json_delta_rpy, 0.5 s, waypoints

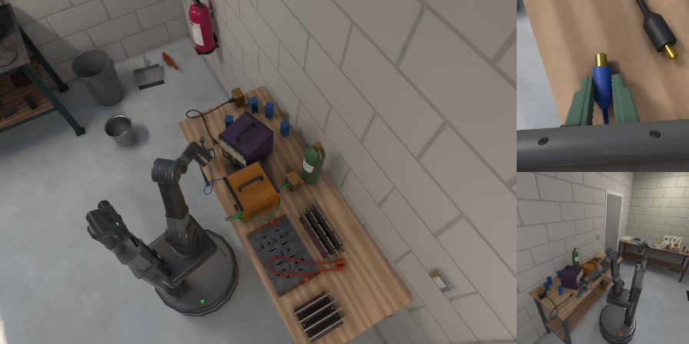R 440 309 20, 30 54 -79, 88 -48 0, 18. Base. Camera 32 -669 1793, 28 35 -90, 75 -66 -2

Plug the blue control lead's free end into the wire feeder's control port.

{"arm": {"position": {"x": -19.5, "y": -5.8, "z": 61.2}, "rotation": {"roll": -1.0, "pitch": -0.6, "yaw": -2.3}, "grip": 0.00}, "base": {"forward": 0.1, "left": 0.0, "turn_left": 0.0}}
